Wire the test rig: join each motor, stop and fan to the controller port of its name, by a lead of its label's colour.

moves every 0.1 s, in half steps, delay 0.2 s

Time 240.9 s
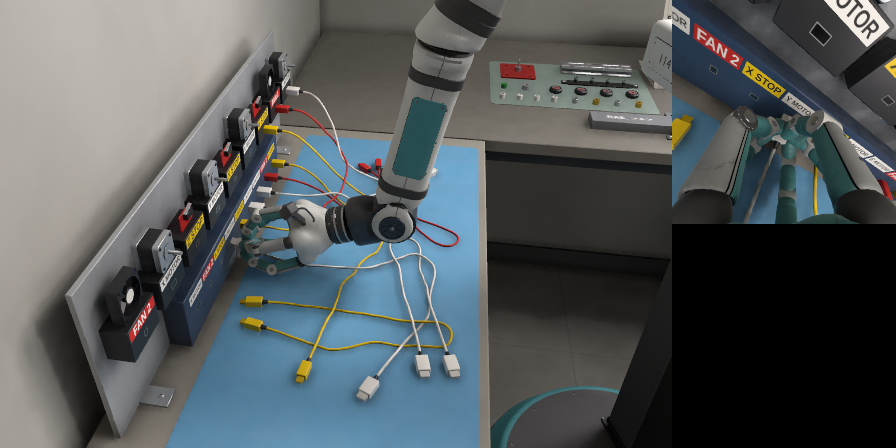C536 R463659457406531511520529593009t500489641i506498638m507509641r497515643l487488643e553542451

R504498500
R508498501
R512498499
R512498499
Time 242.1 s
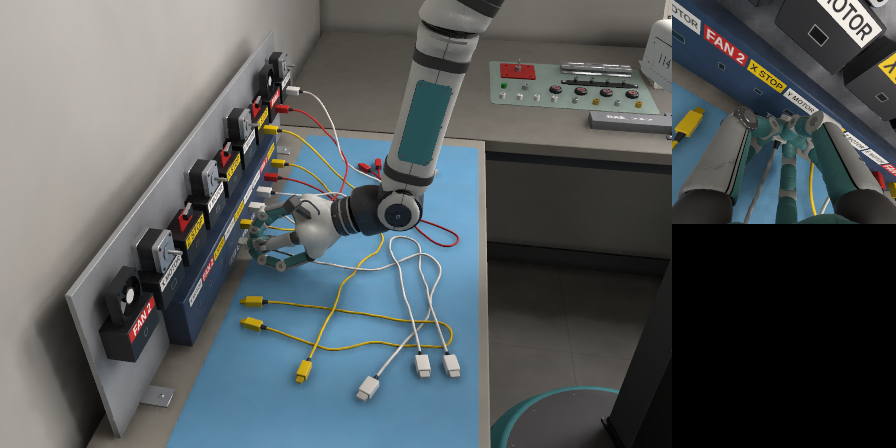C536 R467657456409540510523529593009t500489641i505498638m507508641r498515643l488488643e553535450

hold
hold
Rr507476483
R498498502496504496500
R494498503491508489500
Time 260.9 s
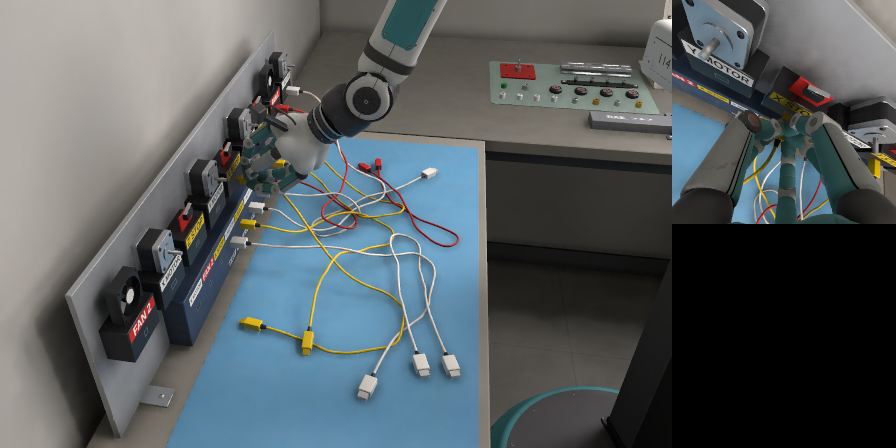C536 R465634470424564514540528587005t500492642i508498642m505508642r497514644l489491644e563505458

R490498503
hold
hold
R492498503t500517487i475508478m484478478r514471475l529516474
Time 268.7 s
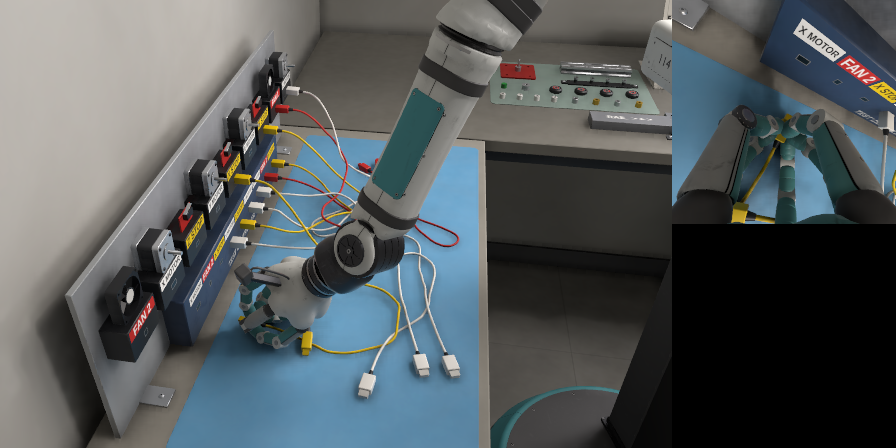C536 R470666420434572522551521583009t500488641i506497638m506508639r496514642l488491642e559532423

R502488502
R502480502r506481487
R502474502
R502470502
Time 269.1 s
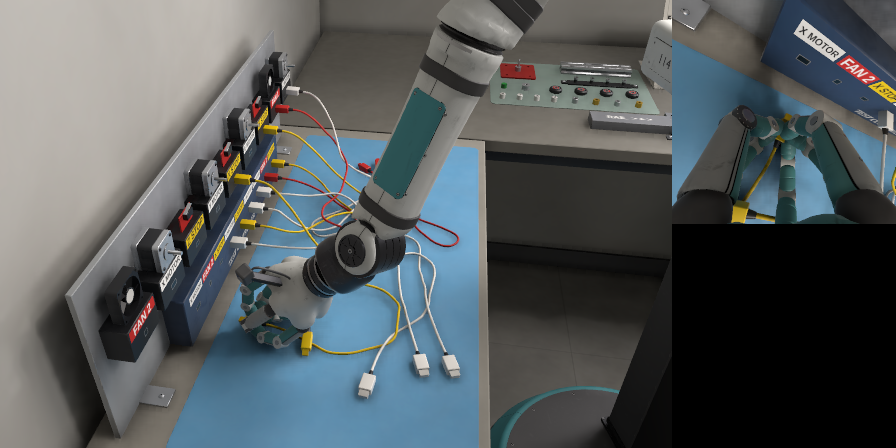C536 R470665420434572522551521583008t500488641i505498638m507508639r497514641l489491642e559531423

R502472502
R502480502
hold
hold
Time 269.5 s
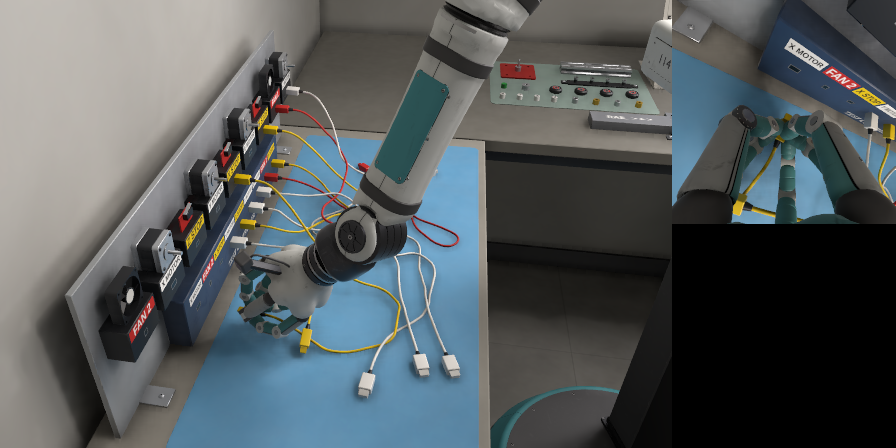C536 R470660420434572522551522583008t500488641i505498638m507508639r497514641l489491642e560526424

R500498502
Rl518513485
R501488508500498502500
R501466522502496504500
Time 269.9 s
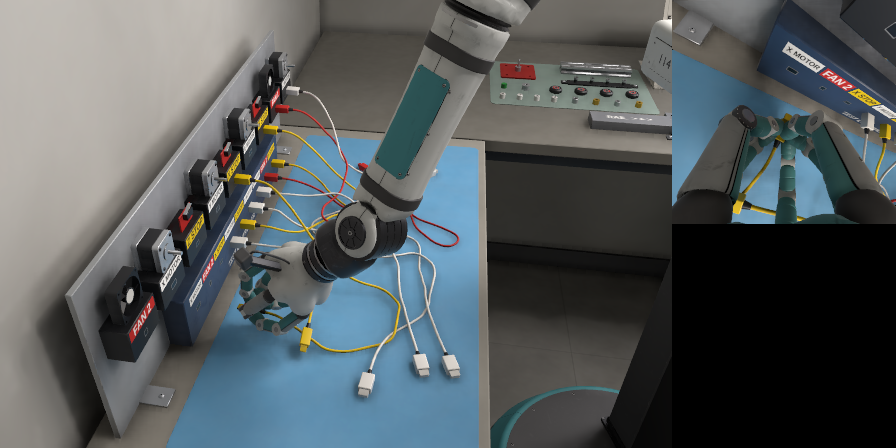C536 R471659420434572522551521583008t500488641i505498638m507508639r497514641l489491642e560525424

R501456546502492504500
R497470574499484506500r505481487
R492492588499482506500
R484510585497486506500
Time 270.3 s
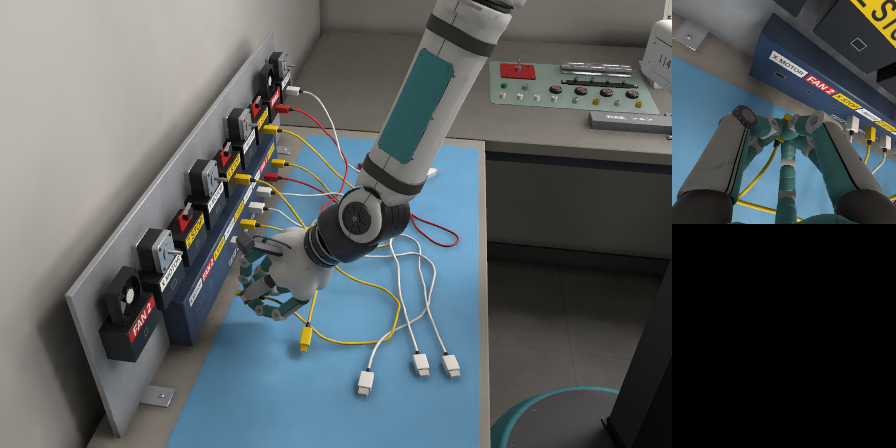C536 R470653426431570519546522586008t500488641i505498638m506508639r497514641l489491642e560519431

R478520566498490504500
R475524543
R477518522500498502500
R489508509
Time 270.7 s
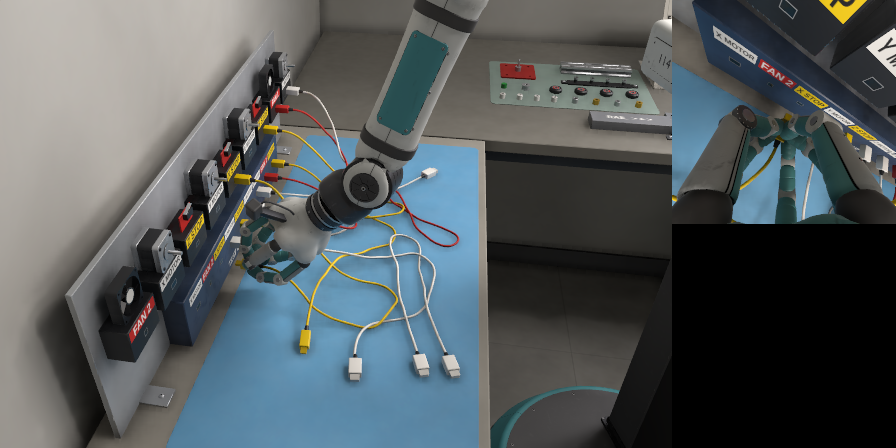C536 R467655441428568512537525589008t500488641i505498638m506508639r497514641l489491642e557521440

hold
hold
Rr505480487
hold
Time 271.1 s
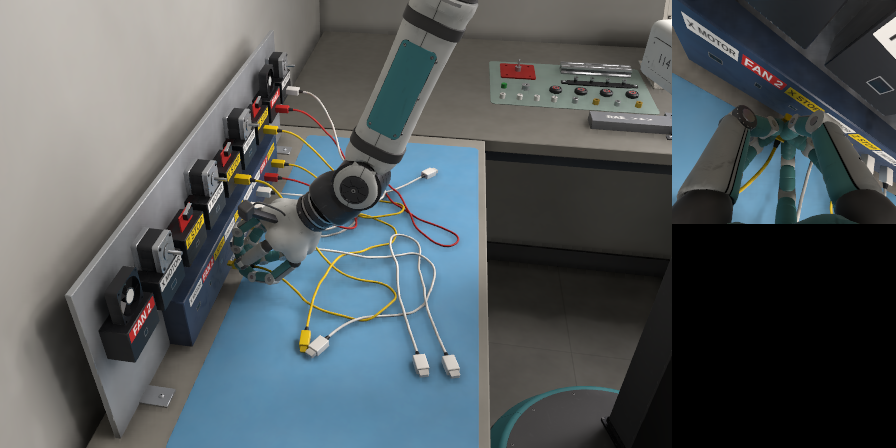C536 R464658444427567511536525590008t500488641i505498638m506508639r497514641l489491642e556525443

hold
R502498500
hold
R502498500
hold
Rr504480487l518514485
hold
R498498504496504500500
R491498505492506499500
R489498505492504497500
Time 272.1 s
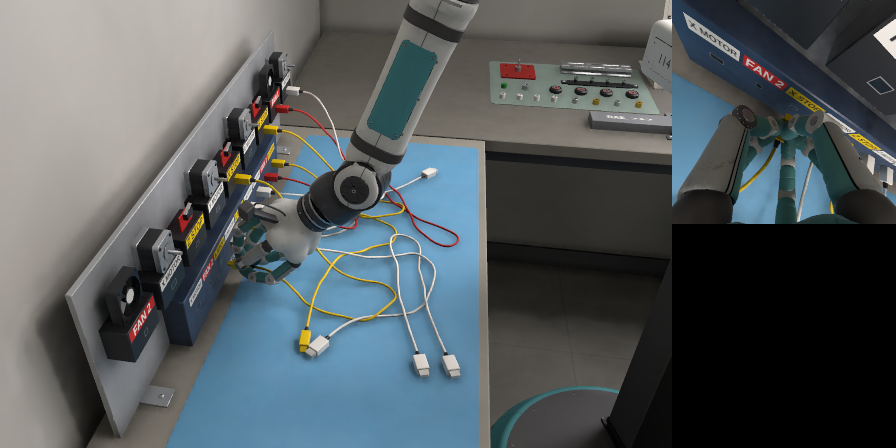C536 R464658444427567511536525590008t500488641i505498638m506508639r497514641l489491642e556525442

R489496505
R492496503
R494498503
R494498503
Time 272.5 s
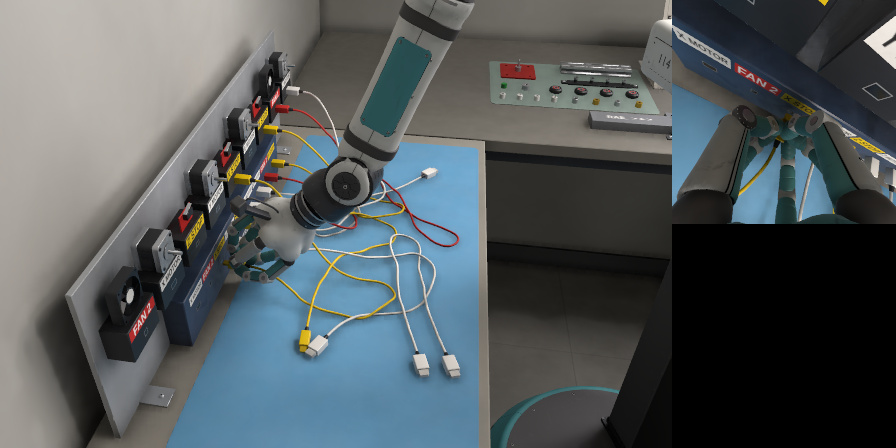C536 R461658444428569510539528588008t500488641i505498638m506508639r497514641l489491642e555525443

R492498503
hold
hold
R496498502500500502500
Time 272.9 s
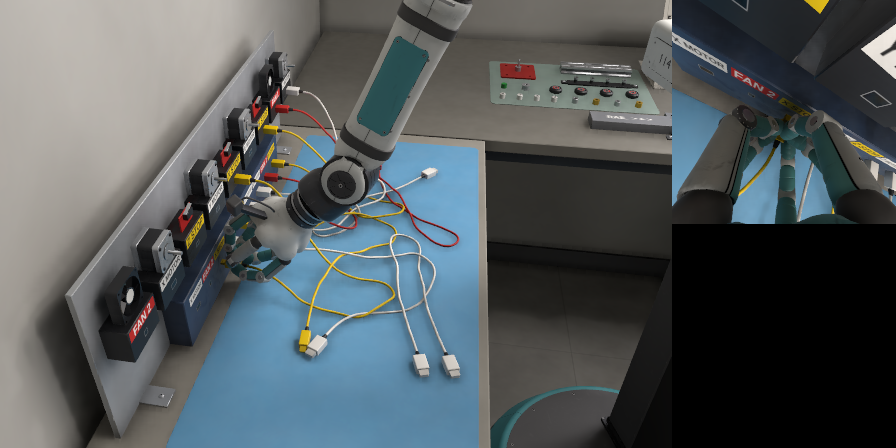C536 R460658445428569510539528588008t500488641i505498638m506508639r496514641l488491642e555526444

hold
hold
hold
R492496503t500513491i484506487m488483485r507475482l523516480
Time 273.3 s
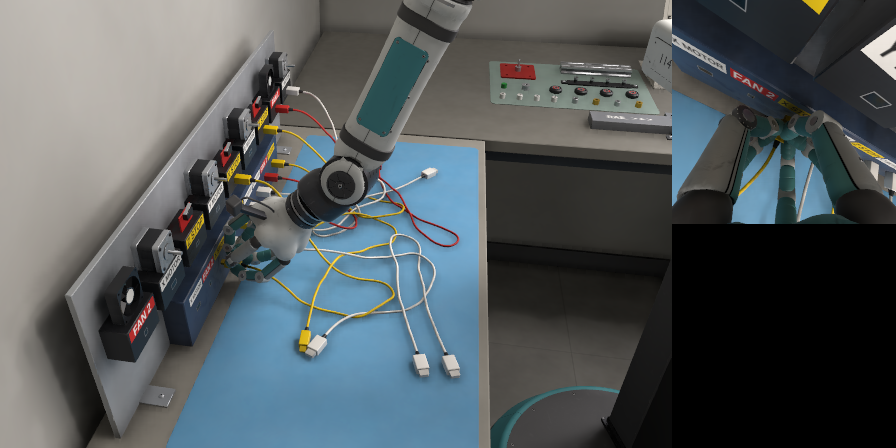C536 R460658445428569510539528588008t500488640i505498637m506508639r496514641l488491642e555526444

R490496503t500524480i472510471m480473468r515466464l534521461
R485496504t500525478i471510467m479472464r517464460l536521457
R481498504m480471464r519465459
R479498504i473508470
R477498505l535521458
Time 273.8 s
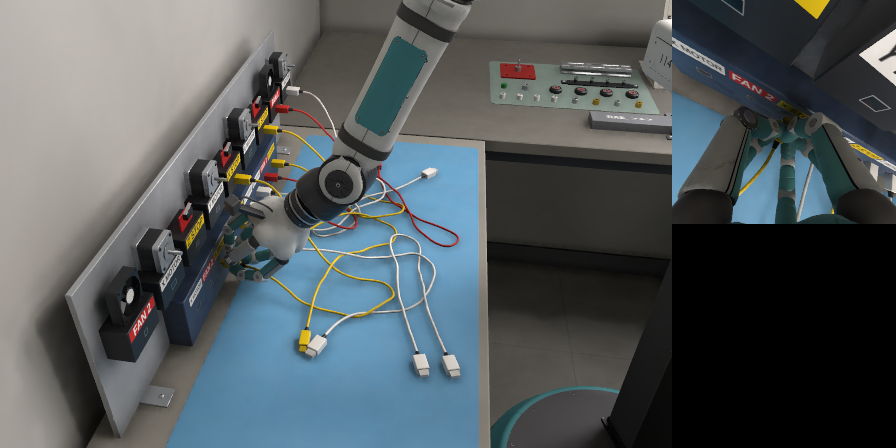C536 R459658445428569510539528588006t500491639i503500636m505509639r496514641l489490641e555526444

R477498505i475507472
hold
Rl535521459
Ri476507473r517466460
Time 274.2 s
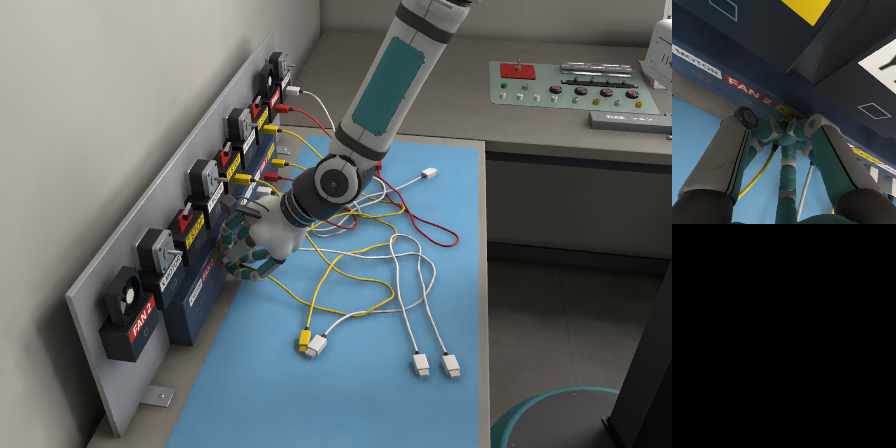C536 R458658445428569510539528588006t500491638i501501634m506508639r498514641l490490641e555527444

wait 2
R496500502t500519484i479506478m481474470r515468466l532520465
R504498500t500517486i481505482m482476474r514470470l530519469
R506498501t500515488i483505484m483478477r513472473l528518472
Rt500514489i485504486m484479479r512473475l527517474
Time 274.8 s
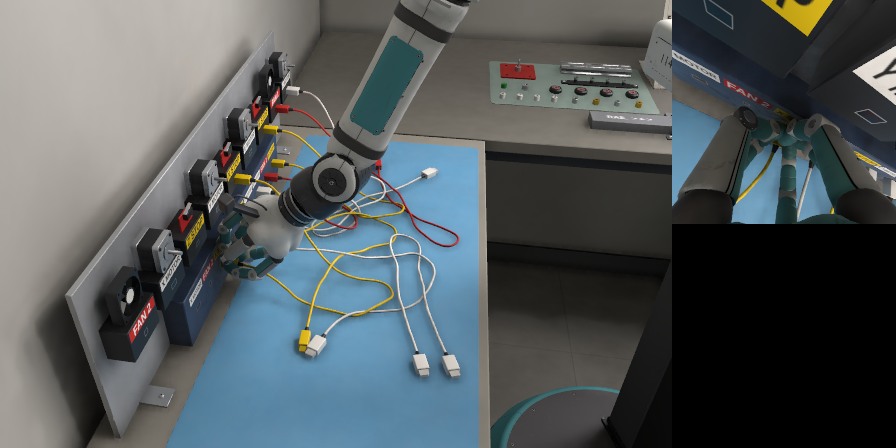C536 R458657445428569510539528588006t500491638i501501634m507508639r498514641l490491641e555527444

Rt500514490i485504487m485480480r511474477l526517476
Rt500489508i518494512m507511507r489504506l489503505
Rt500491508
Rt500493506
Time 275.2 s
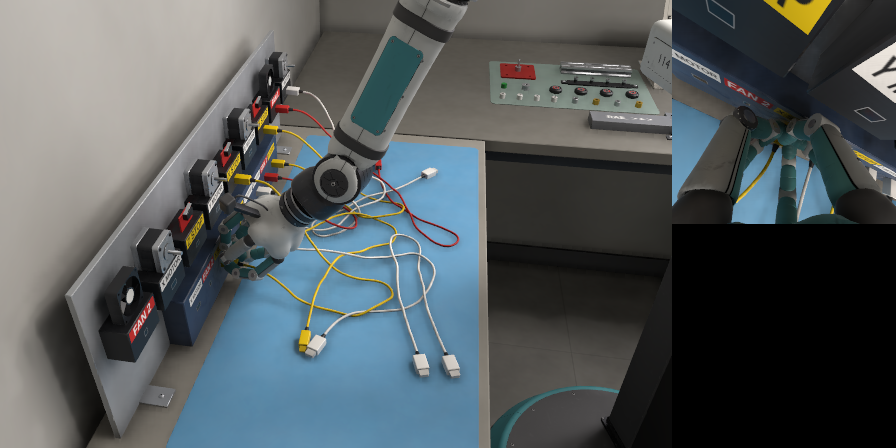C536 R458657445428569510539528588007t500490639i501500635m507508639r498514641l490491641e555526444

Rt500501502l495502502
Rt500505497i501499501m496495497r502492496l506504497
Rt500516490i486504491m486480487r513478485l523509486
Rt500524482i474508478m479471474r520468472l535512473
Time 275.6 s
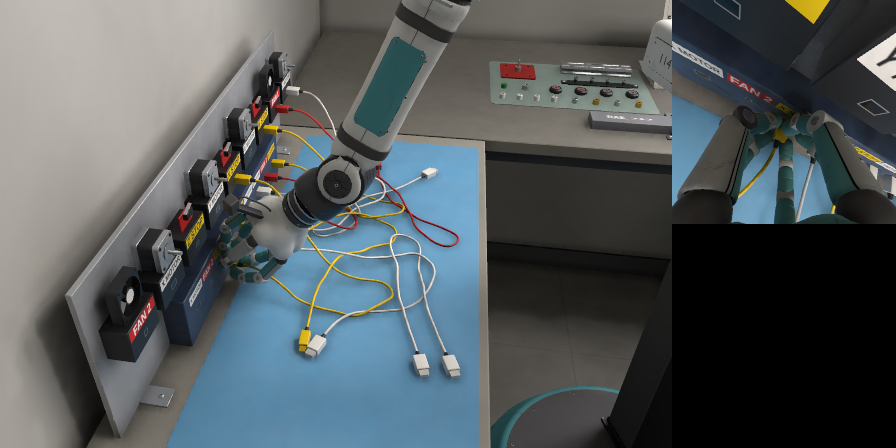C536 R459658445428569510539528588025t500483647i509497642m513518646r490518646l480492646e555526444

R498498502i474508476m482476476r518469472l532514472
Ri477507480m486479480r514471475l526516477
Ri479507481r513471475l525518477
R500502502i479506482m486480481r513471476
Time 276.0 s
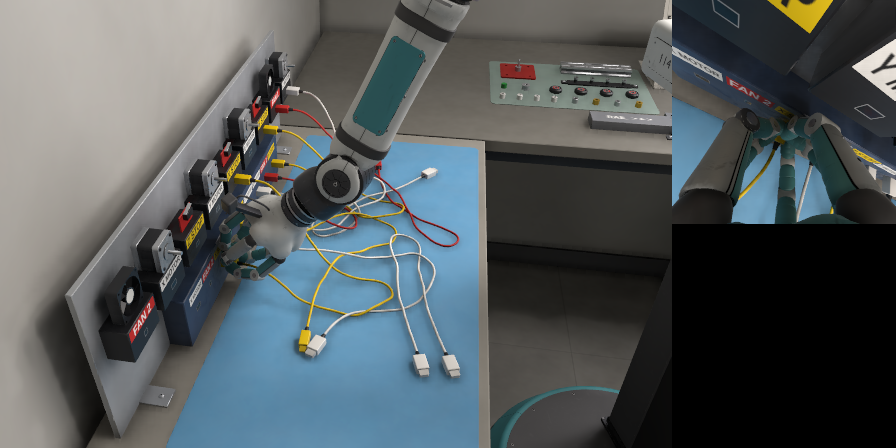C536 R458657445428568510539528588007t500490642i504499639m506509640r496514643l488491643e555526444

Rr512471476l524518477
R498504504t500518487l524519478
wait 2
R494504503t500521483i475507476m484476475r515467469l528521471
R490504503t500525478i471509469m481472468r517463461l532523463
R487506505t500526477i470509468m481472467r518462460l533524462
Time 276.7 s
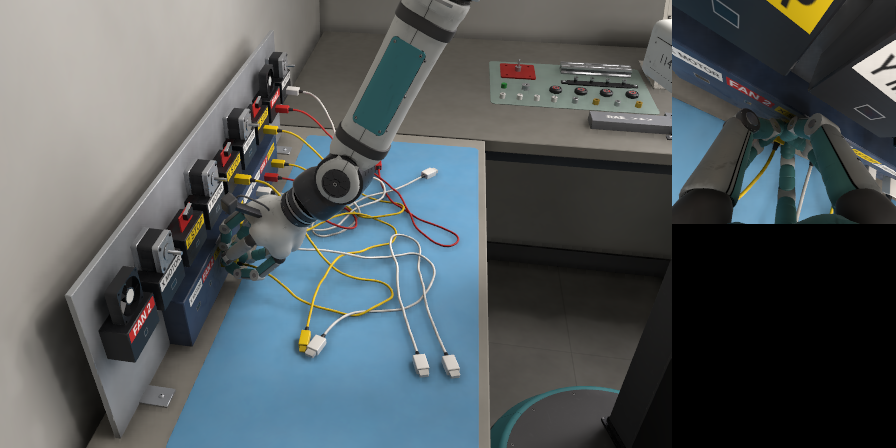C536 R458657445428568510539528588007t500490642i504499638m505509640r496514643l488491643e555527444

R485506504m481471467r520464459l536518461
Ri471508469
R487504505
Rl535519461
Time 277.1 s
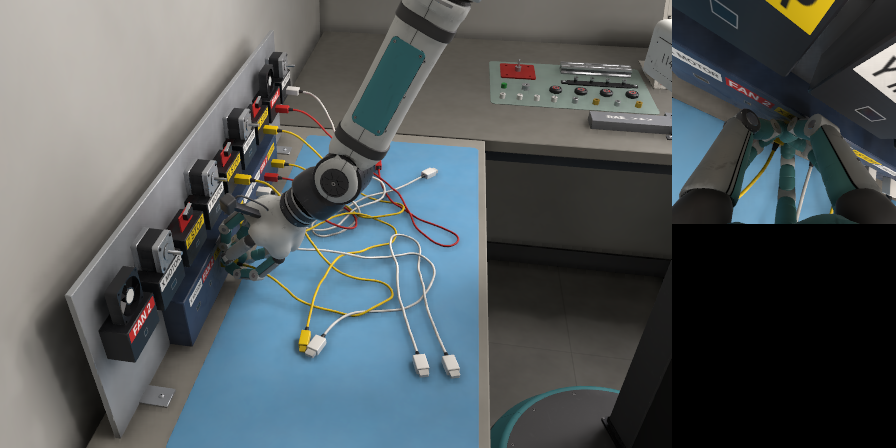C536 R458657445428569510539528588007t500491641i503500637m505509640r496514643l488491643e555527444

hold
hold
R492504503t500523481i474507474m483473472r518466464l532518466
R498504502t500521483i476507477m484475475r517467467l530518469
Rt500520485i477506479m485476477r516469470l529517472
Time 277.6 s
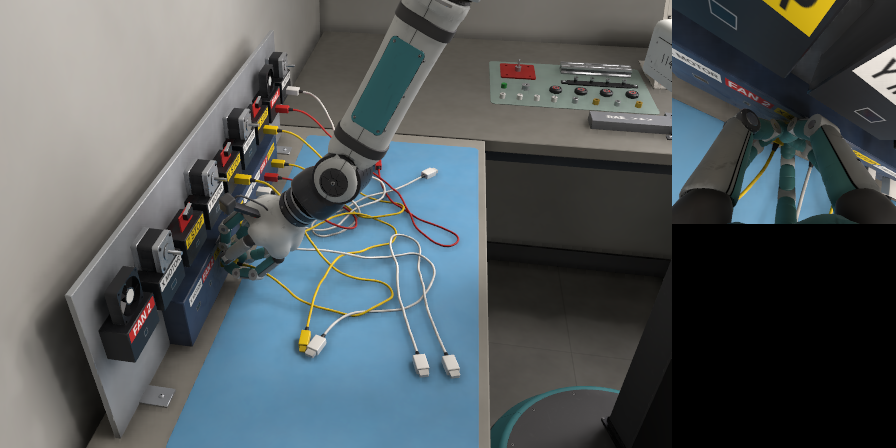C536 R458657445428569510539528588006t500491641i503500637m505509640r496514643l489491642e555527444

Rt500519485i478506480m485477478r516470471l528516473
Rt500518486i479506481m486478479r515470472l527516474
Ri480506482m486478480r515471473l527516475
Rt500516488i482505485m488481483r513473477l524515478
R498500502t500511493i488503492m492486490r509478484l518512486
Rt500508495i492502495m494490493r507482488l514511489
R500498500t500505497i495501498m496492496r505485491l511509492
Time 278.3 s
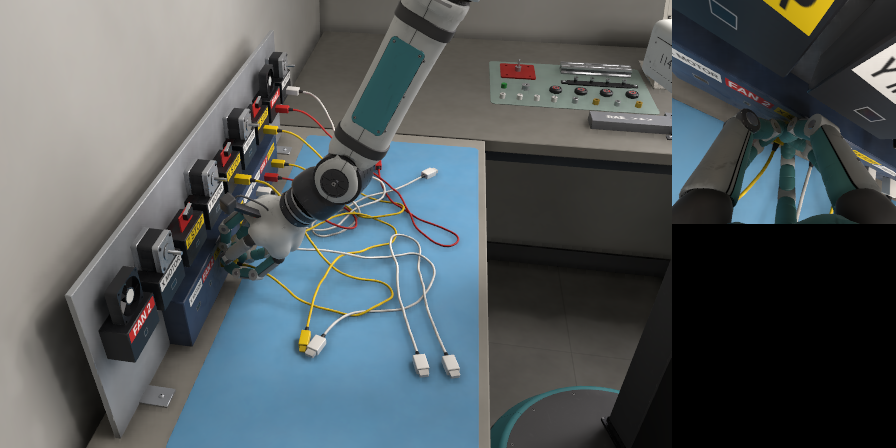C536 R458657445428568510539528588007t500491641i503500637m505509640r496514643l489491642e555527444

R502500500500500502500t500504498i497500499m497494497r503487493l508509494
R502500502502500514500t500503499i498500500m498495498r502488494l507508495
R504500502503500527500t500503499i500499500m498496498r501489495l506507496
R504500500504500533500t500501499i501499501m499498499r500491496l504507497
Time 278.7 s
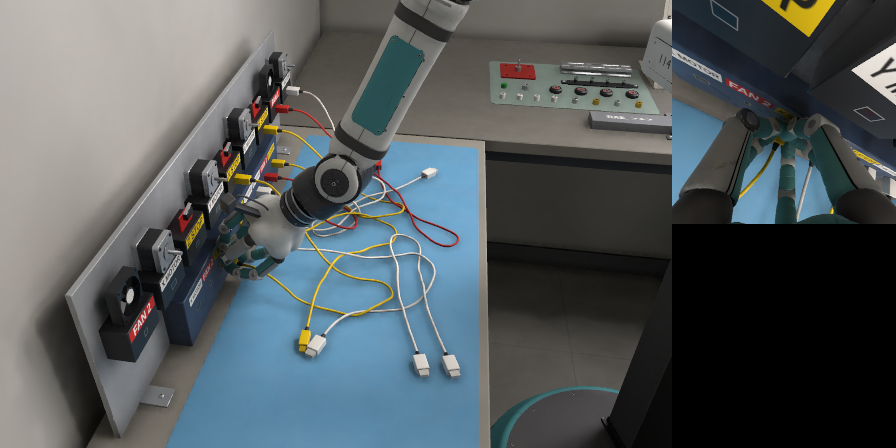C536 R458657445428568510539528588009t500489642i503499639m506510641r496515644l488491643e555526444

R504500500504500533500t500501499i502499501m500500499r500495498l502504498
R508498499505500531500i500500501m500500499r500498499l501502499
R510496499503500529500t500501500i499500500m499500500r501500500l501500500
R512494499502500518500t500500499i500500499m499500500r500500499l500500499
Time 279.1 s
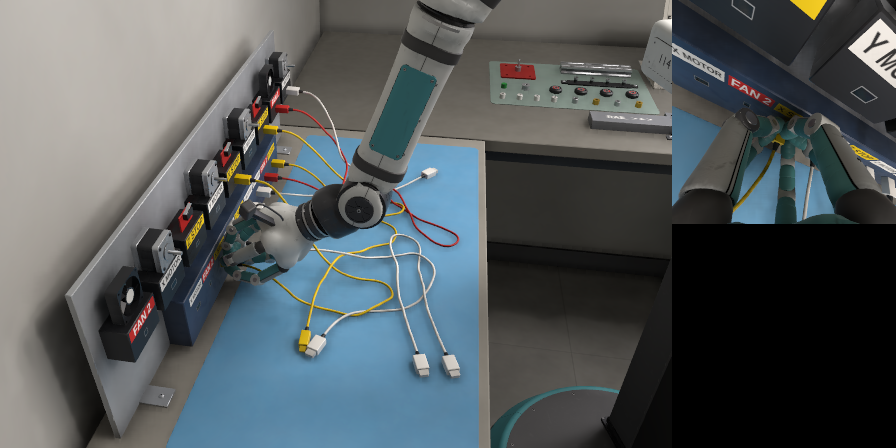C536 R458657445414549513532533589012t500488644i505499640m508511642r495515644l487490644e554534442

R516494500t500500499r500499499
R520490498t500495500i508497502m502503501r496501500l496501500
R527488497t500494502i511496505m504505502r495501501l495502501
R540480501500500498500t500491502i515495506m506508503r492505502l491501502
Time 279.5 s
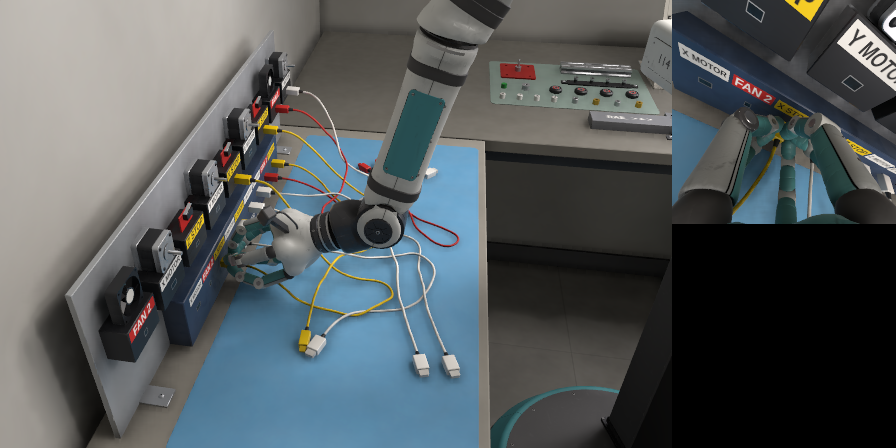C536 R460656444409540513528535589014t500487643i505499639m508512643r495517644l486490644e554536441

R555472508501502494500t500489502i515495505m508510503r492507502l489500502
R575462527501506488500i512496503m506507502r494505502
R589458547502510482500t500495501m503504501l496500501
R590460571502516480500
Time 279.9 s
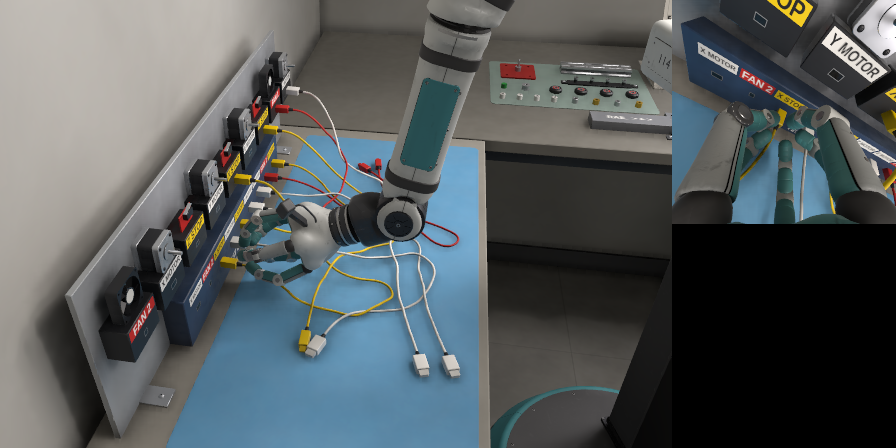C536 R471651445411542514530534589035t500475646i521493645m515521646r486521646l476491646e556524441

R584466588501522478500
R577474601498526480500
R572480609498530482500
R566486612498532484500
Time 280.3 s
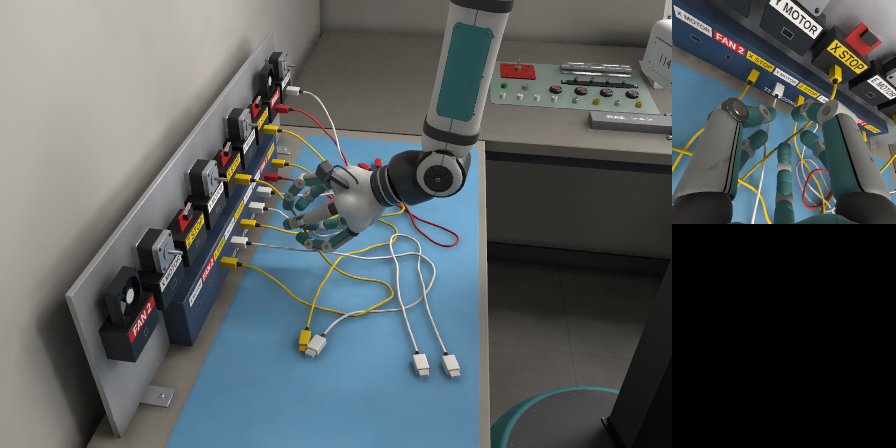C536 R488644458419553523543529585040t500472646i526492646m517523646r484523647l473491646e560511445

R561490616498534486500
R557494619495536487500
R553498619493538487500
R549504618493538489500
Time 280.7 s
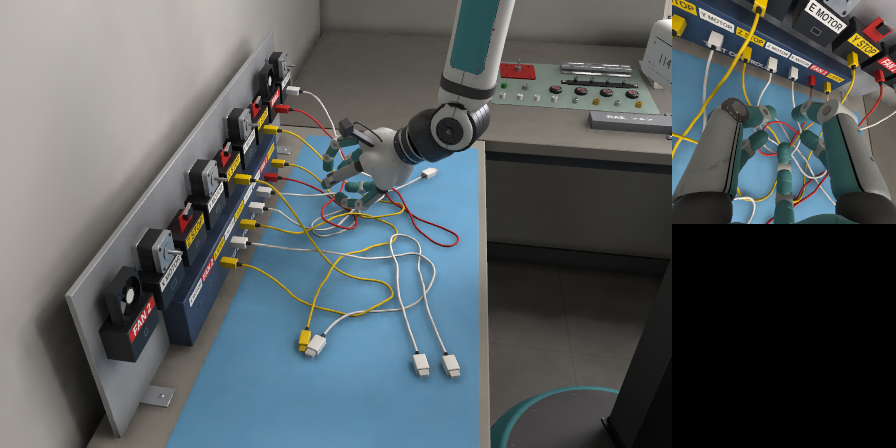C536 R503641482433563539564524573040t500472647i526492646m517523646r484523647l473491646e564502457

R547508620495536493500
R545514620494536495500
R539520613494534497500
R533528596496528498500
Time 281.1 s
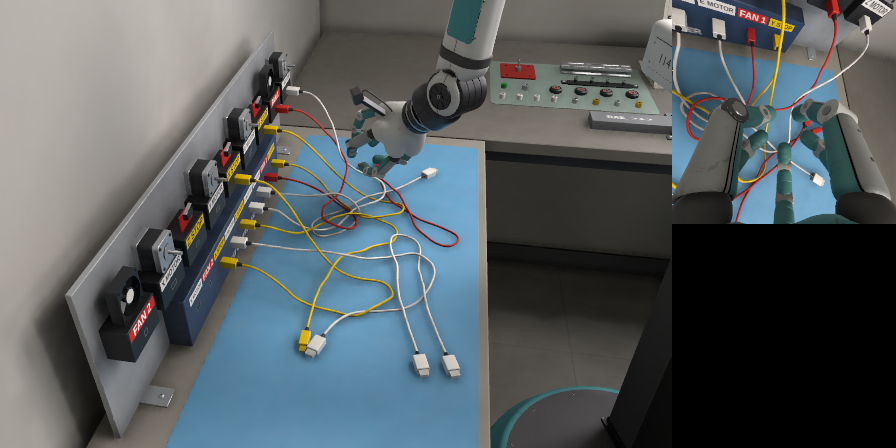C536 R514642508450570551583522551040t500472647i526492646m517523646r484523647l473491646e568500470

R527534578496522498500
R518536554498514500500
R510536531500508500500
R507522513
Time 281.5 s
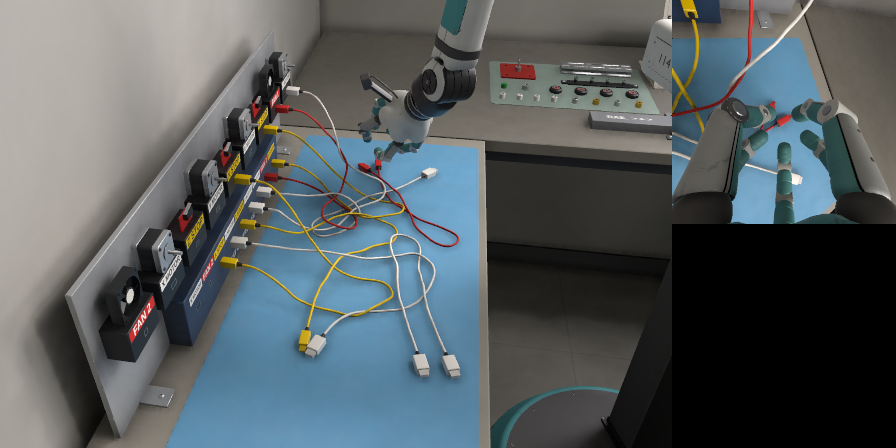C536 R521649529463573558592521532040t500472647i526492646m517523646r484523647l473491646e569505483

R504506502
hold
hold
hold
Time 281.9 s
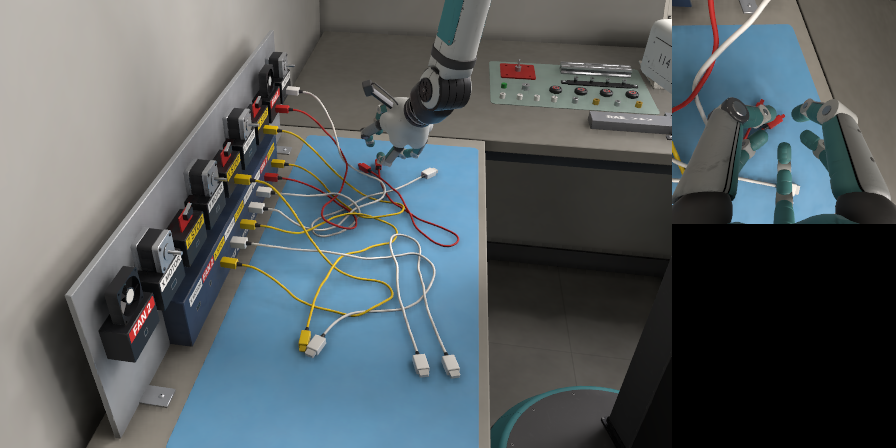C536 R523654534465573559593521529040t500472647i526492646m517523646r484523647l473491646e568510486

hold
hold
R502498498
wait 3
R472516515
R444530528
R436530533
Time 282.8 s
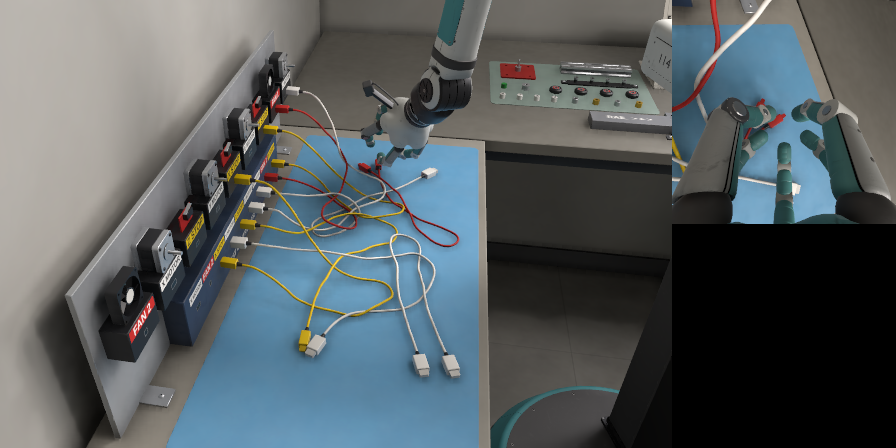C536 R520655535465573559593522529040t500472647i526492646m517523646r484523647l473491646e567511486

R442520528
R453512523
R464506518500500500500
R476506513
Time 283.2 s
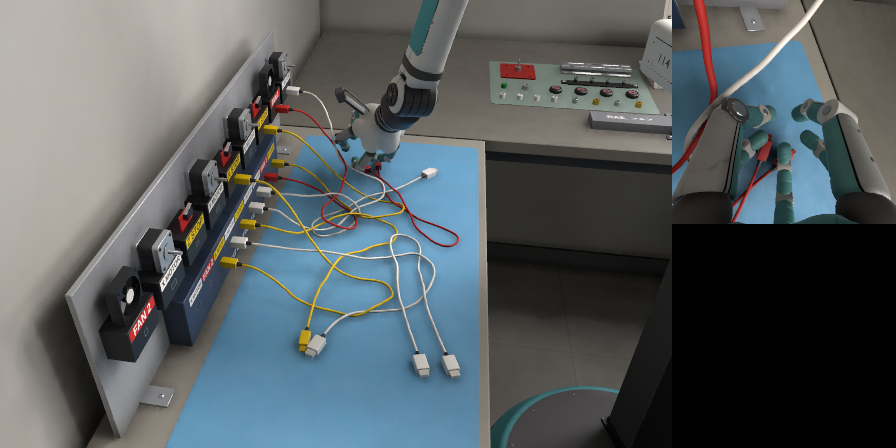C536 R509661540466573559594521528040t500472647i526492646m517523646r484523647l473491646e564519488

R489512509
R498512504
R502510498
R511506491
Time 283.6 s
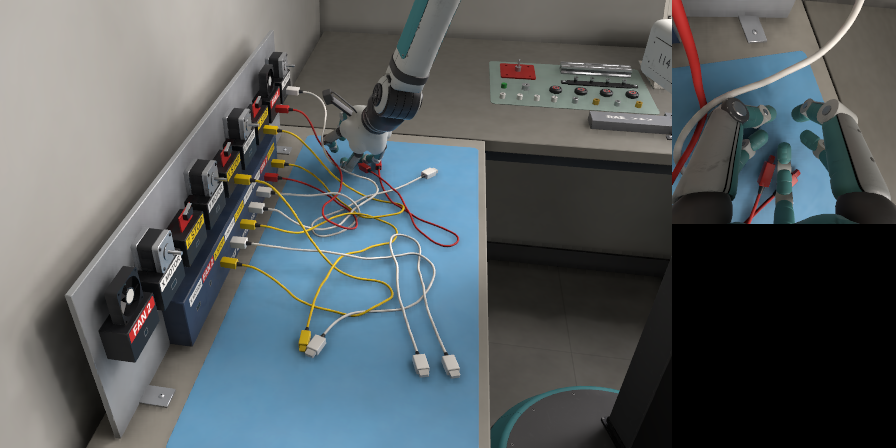C536 R504663543466573559594521528040t500472647i526492646m517523646r484523647l473491646e563524489

R517500488r499500500
R522500486
R524500485r498501500l498501501
R524500483
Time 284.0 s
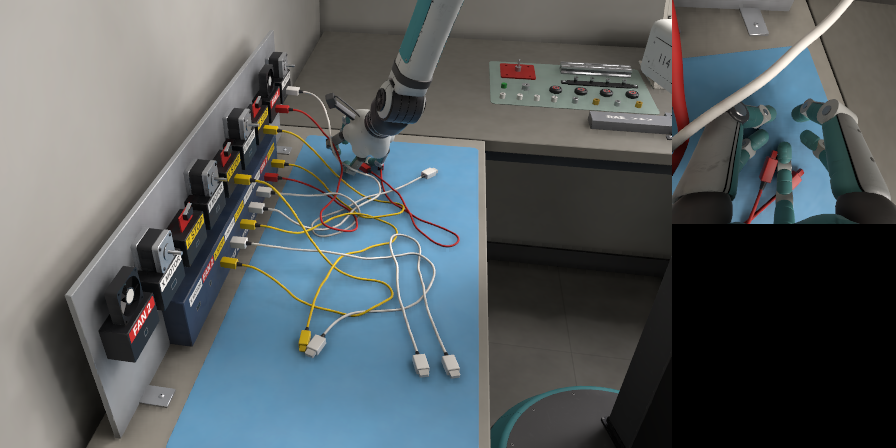C536 R506664542466573559594521528039t500472647i526492646m517523646r485522646l474491646e563524488

R522500482r497502500
R522500480r497502501
R521500478r497503501l497501501
R521500476
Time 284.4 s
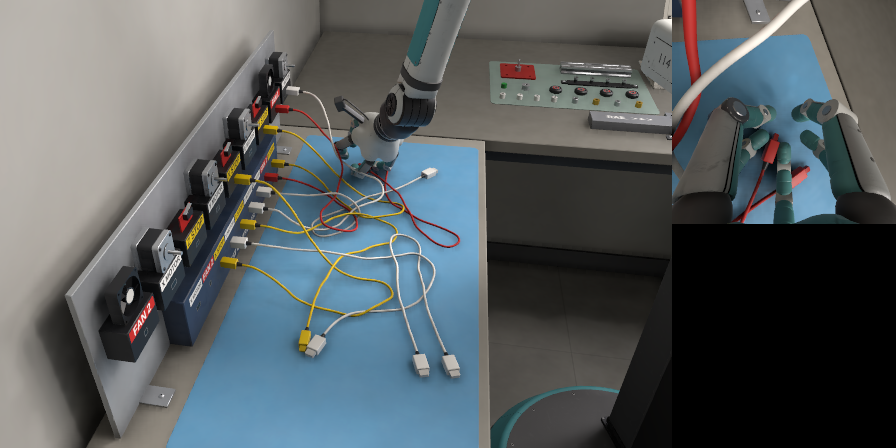C536 R511664538466573559594521528040t500472647i526492646m517523646r484522646l475491646e563522487

R519500478
R510500487r497503502l496501501
R500500496
hold
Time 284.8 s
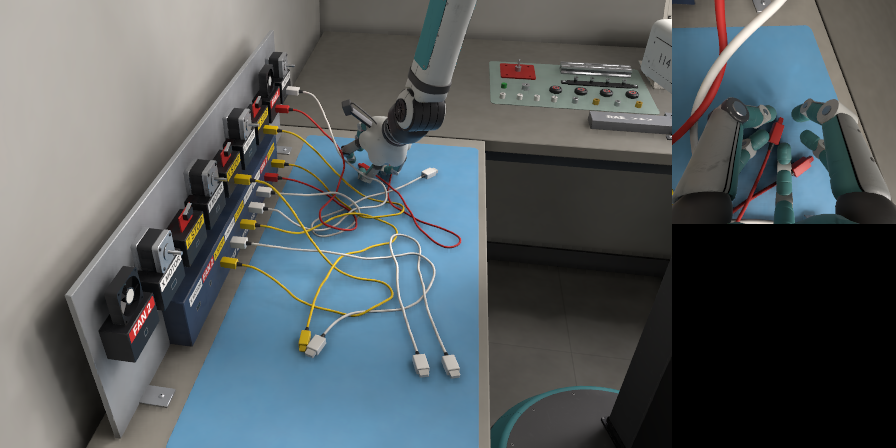C536 R513664534466573559594521528040t500472647i526492646m517523646r484523646l474491646e563521486

hold
Rr496501501l496499501
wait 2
R500504500500496500500
R500506500500494500500t500502500i499500500m499499500r499499501l499499501
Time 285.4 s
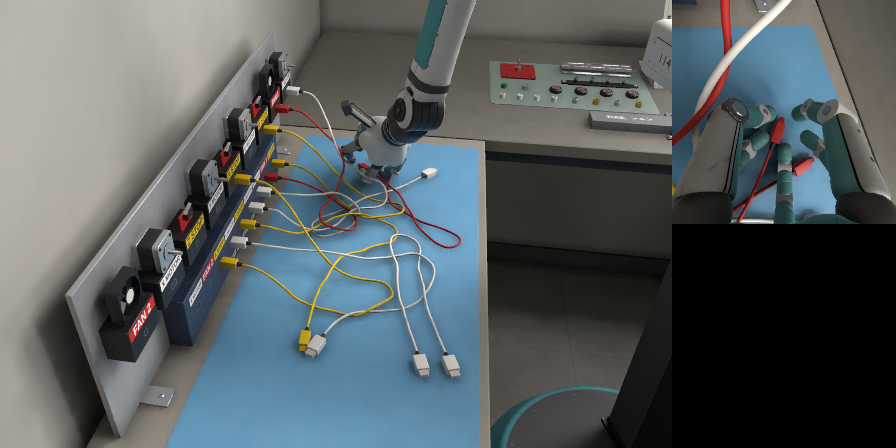C536 R513664534466573559594521528041t500472647i526492646m517523646r484524647l474492646e563521485

R502508498500494502500t500505500i496501500m497496500r502495500l504501500
R502510498t500508500i492502500m495493500r504493500l507502500
R502508498t500510500i490503500m494491500r504491500l509503501
R502506498t500505500i490503500m494491500r504492501l508504501
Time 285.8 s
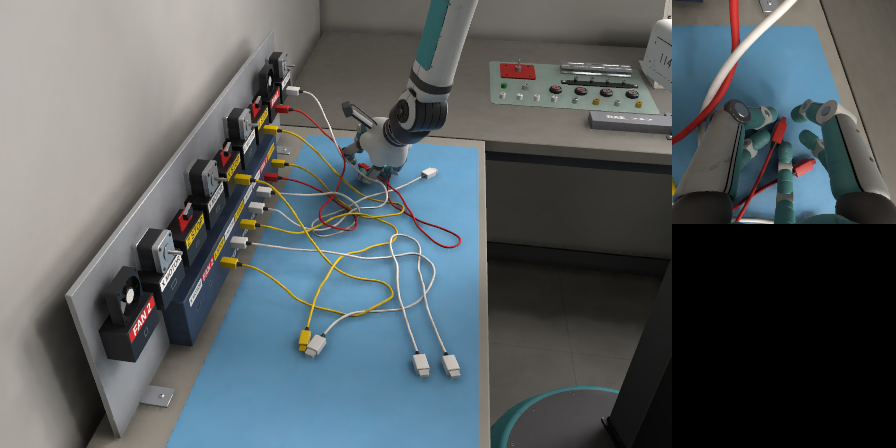C536 R513665534464573558593521531034t500475647i524492646m515521647r487521646l477492646e563521486

R504504496t500505500i495502500m497496500r497501501l496500501
R504504496t500501499i499501499m499499499r498497499l501503499
R504506496500500500500t500508497i492503495m495493495r503490495l509506495
R504506496t500514492i481506488m488484488r509481489l519510489
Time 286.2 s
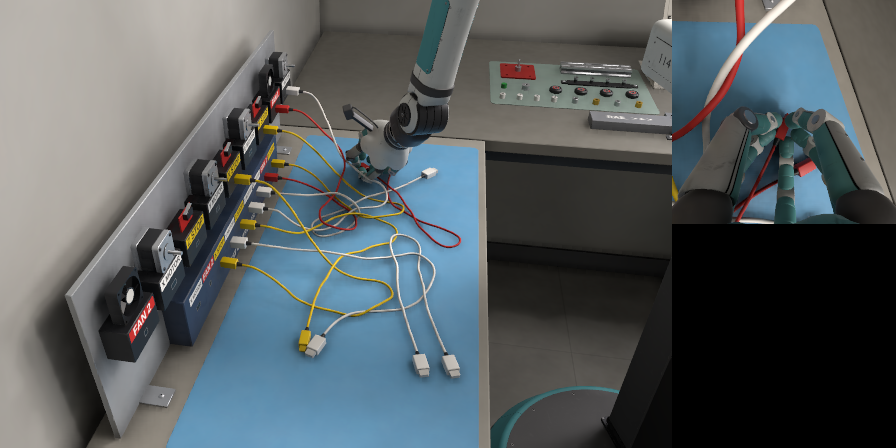C536 R513666533463573558592522531018t500484647i515495647m510513647r492516646l484492646e563522486

Rt500520487i473508480m483477480r514474480l527514480
R502500498t500518488i477508482m485480481r513474480l526514479
R502496498
R502492498
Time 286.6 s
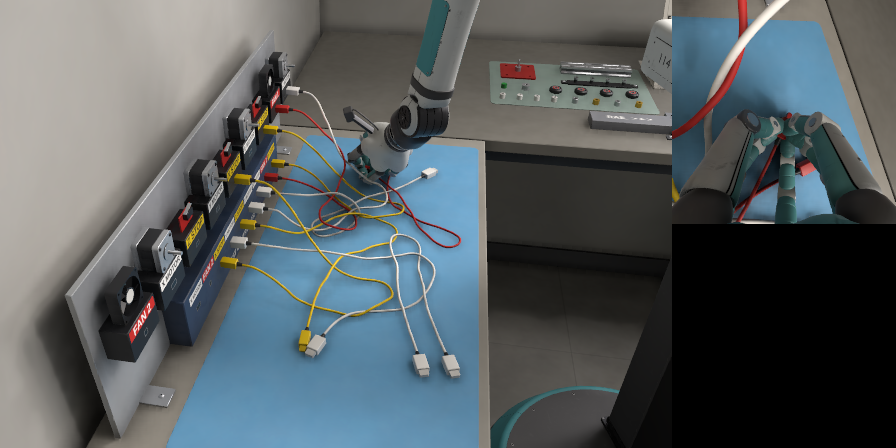C536 R514667533464573558593521531007t500490643i507497642m506508643r497514644l489492644e562523486

R502486498
R502480500
R502476500
R502478500
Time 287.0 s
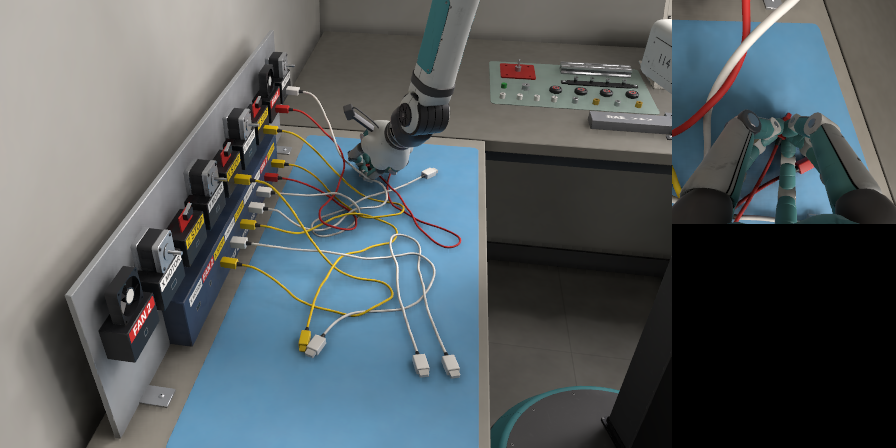C536 R514665533464573558592521531007t500490643i506498641m506508643r497514644l489492644e563521486

R502484500
hold
hold
hold
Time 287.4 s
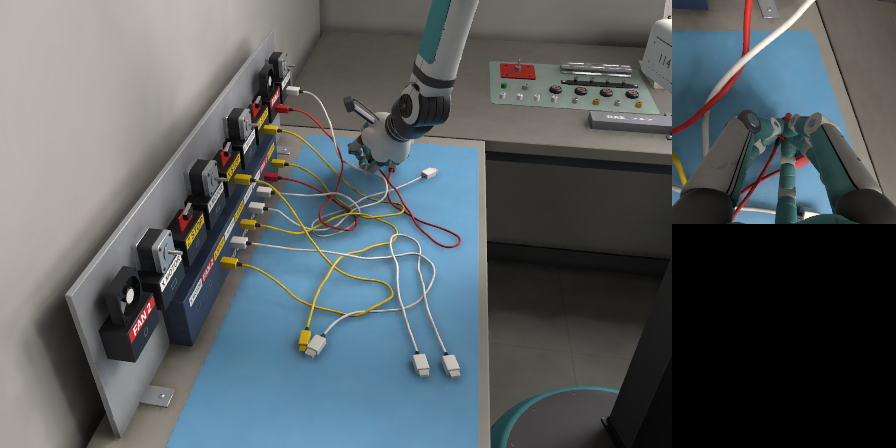C536 R514661533463573558592521531007t500490643i506498641m506508643r497514644l489492644e564518485

R521476488500500498500
R541452473498496496500
R545438439499490494500
R537440408499482492500
R517452385499474492500
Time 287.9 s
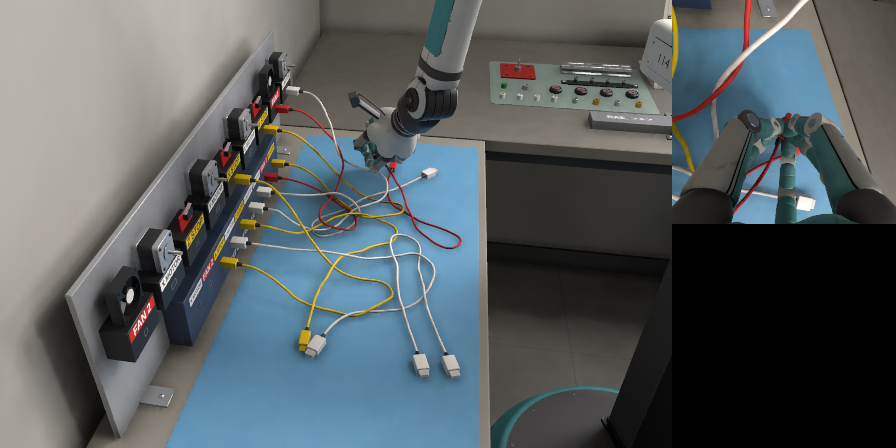C536 R518656530464574557592520532007t500490643i506498641m506508643r497514644l489492644e566512484

R501466373499470492500
R485478369499466494500
R475484370500464496500
R468492374500464498500
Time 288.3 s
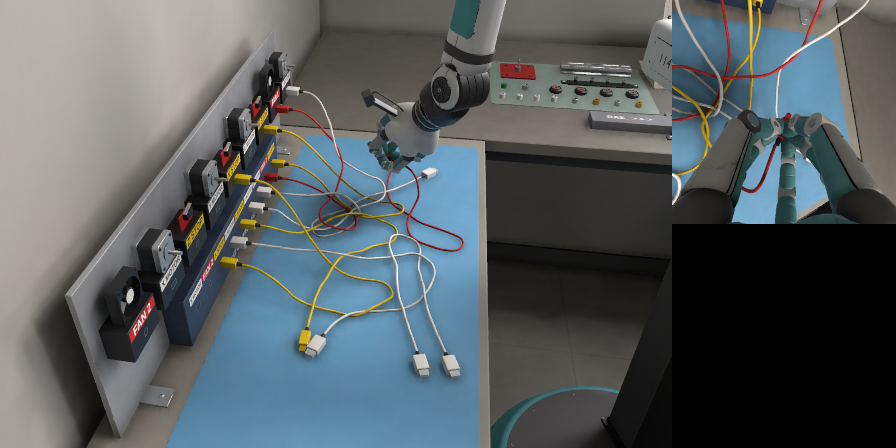C536 R522646507459577550586515548007t500490643i506498641m506508643r497514644l489492644e568499470

R460496375502466502500
R454500376502466504500
R446504379500466504500
R439508386499470506500
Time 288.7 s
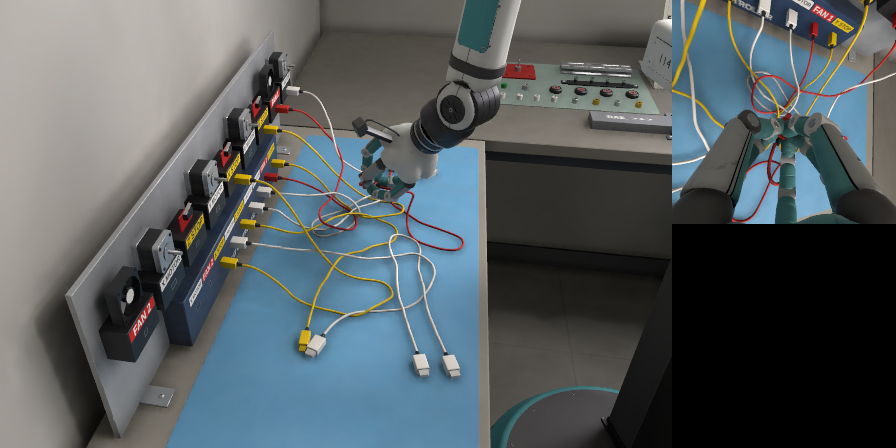C536 R514644479449577538571513569007t500490643i506498641m506508643r497514644l489492644e567497454

R432512389499472508500
R423516397499476512500
R416520404498478514500
R407526417498482514500
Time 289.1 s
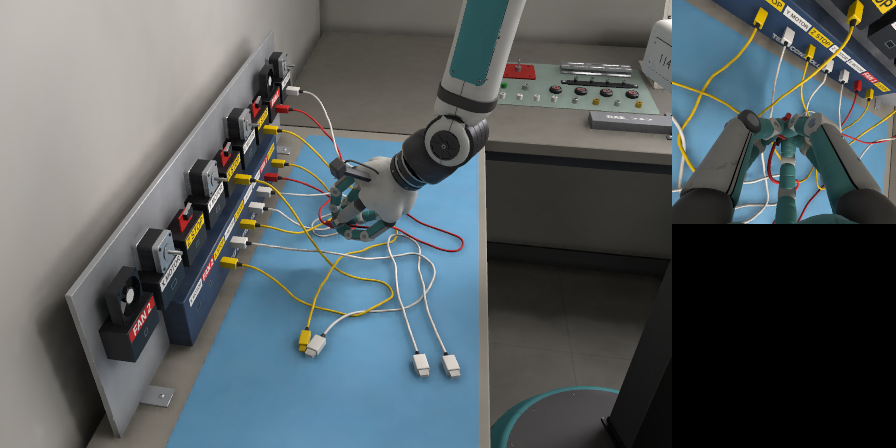C536 R500646452438574526553515583007t500490643i506498641m506508643r497514644l489492644e565501440

R401528434496488516500
R404528457496494516500
R414526476496496516500
R430522494
